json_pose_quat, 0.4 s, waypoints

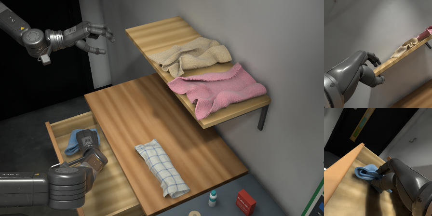R 485 74 707, 6 54 -84, 8 83 55, 5, tips 20 34 125, 24 55 127, 6 54 126, -10 43 56, -22 42 51. L 630 75 1126, 79 -21 -57, -55 15 -82, 40, tips 15 -19 124, 24 -75 125, 6 -75 125, -10 -40 66, -21 -39 59. Base. Camera 348 -911 1771, 32 66 -68, 89 -45 -1
{"right": {"position": [0.485, 0.074, 0.707], "rotation": [0.019, 0.046, 0.957, 0.284], "gripper": 0.005, "thumb": [0.020, 0.034, 0.125], "index": [0.024, 0.055, 0.127], "middle": [0.006, 0.054, 0.126], "ring": [-0.010, 0.043, 0.056], "little": [-0.022, 0.042, 0.051]}, "left": {"position": [0.630, 0.075, 1.126], "rotation": [0.283, -0.541, 0.703, -0.364], "gripper": 0.040, "thumb": [0.015, -0.019, 0.124], "index": [0.024, -0.075, 0.125], "middle": [0.006, -0.075, 0.125], "ring": [-0.010, -0.040, 0.066], "little": [-0.021, -0.039, 0.059]}, "base": [0.000, 0.000, 0.000]}

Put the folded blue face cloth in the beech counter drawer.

{"right": {"position": [0.484, 0.078, 0.708], "gripper": 0.000, "thumb": [0.017, 0.052, 0.119], "index": [0.022, 0.047, 0.123], "middle": [0.006, 0.048, 0.122], "ring": [-0.010, 0.042, 0.056], "little": [-0.022, 0.042, 0.052]}, "left": {"rotation": [0.281, -0.539, 0.705, -0.366], "gripper": 0.039, "ring": [-0.010, -0.040, 0.065]}}
